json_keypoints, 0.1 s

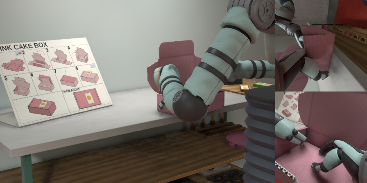R 452 98 16, 1 51 -86, 99 14 9, 40, tips 15 17 104, 18 69 105, 4 69 104. L 464 203 24, 69 6 -72, -9 100 -1, 26, tips 12 -20 104, 18 -59 105, 4 -59 105. Base. Camera -718 1144 385, 81 -56 -20, -57 -82 -2
{"right": {"points": [451.1, 36.5, 119.0, 422.8, 93.9, 13.1, 481.8, 102.1, 18.7], "thumb": [15.5, 16.6, 104.1], "index": [17.6, 68.6, 105.0], "middle": [4.3, 69.4, 104.3]}, "left": {"points": [380.5, 196.0, 110.4, 461.5, 226.2, 24.0, 465.9, 180.0, 24.4], "thumb": [12.5, -19.8, 103.9], "index": [17.9, -59.1, 105.2], "middle": [3.8, -58.6, 104.7]}, "base": [0.0, 0.0, 0.000]}

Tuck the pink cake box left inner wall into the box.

{"right": {"points": [452.2, 37.4, 113.4, 420.2, 94.0, 7.2, 485.6, 103.1, 13.0], "thumb": [12.4, 10.2, 104.7], "index": [17.5, 68.1, 104.9], "middle": [3.3, 69.7, 105.0]}, "left": {"points": [380.0, 199.2, 92.9, 463.7, 229.7, 9.3, 467.7, 183.5, 9.3], "thumb": [12.3, -19.3, 104.2], "index": [17.9, -59.8, 105.2], "middle": [3.8, -59.1, 104.7]}}
